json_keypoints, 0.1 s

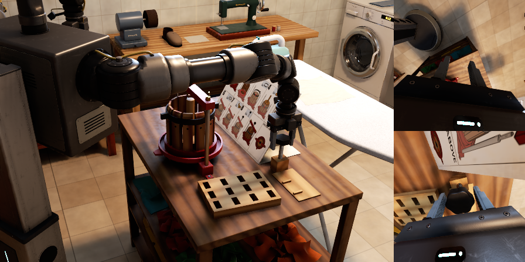R 626 -472 909, 0 -1 -100, 83 -56 0, 64. L 451 311 1147, 0 0 -100, 96 29 0, 44. Base. Camera -596 -897 1681, 73 47 -50, 54 -84 1
{"right": {"points": [625.7, -471.7, 1028.7, 590.7, -449.1, 908.6, 660.4, -495.7, 908.8]}, "left": {"points": [451.4, 311.3, 1267.5, 482.0, 320.7, 1147.5, 421.0, 302.2, 1147.4]}, "base": [0.0, 0.0, 0.000]}

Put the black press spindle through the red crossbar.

{"right": {"points": [625.9, -471.7, 1029.5, 607.5, -460.3, 909.4, 643.9, -484.6, 909.5]}, "left": {"points": [451.4, 311.3, 1267.5, 481.8, 320.7, 1147.5, 420.8, 302.2, 1147.5]}}
